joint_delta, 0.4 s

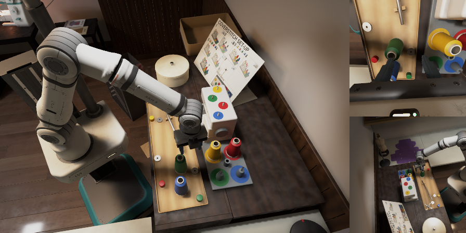R joints -47 25 104 0 51 -113, 410 381 1027, 0 0 -100, 34 94 0, 60. Torso joints 537. Base. Camera 721 135 1762, -52 31 -80, 57 82 -5

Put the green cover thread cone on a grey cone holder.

R524474586500440485500 B500500500
